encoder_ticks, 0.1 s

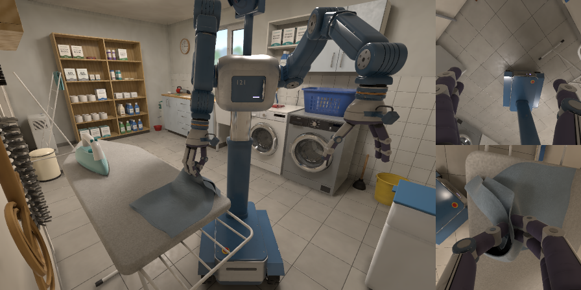R joints 136 -8 111 -5 -14 47, 539 -216 975, 18 -10 -98, 79 -58 21, 0, tips 0 -7 144, 12 10 146, -12 11 146. L joints 129 0 67 0 -61 90, 659 225 1089, 0 0 -100, 0 -100 0, 126, tips 0 75 145, 12 -74 147, -12 -74 147. Torso joints 817. Camera 1152 -136 1296, -94 -1 -34, -1 100 0
3599,1957,3317,1989,1892,2586,0,0,-7,144,12,10,146,-12,11,146,3515,2048,2808,2048,1352,3072,126,0,75,145,12,-74,147,-12,-74,147,817

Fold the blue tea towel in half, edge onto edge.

3590,1977,3292,1988,1857,2580,0,0,2,140,12,4,144,-12,4,144,3514,2048,2807,2048,1351,3072,126,0,75,145,12,-74,147,-12,-74,147,817
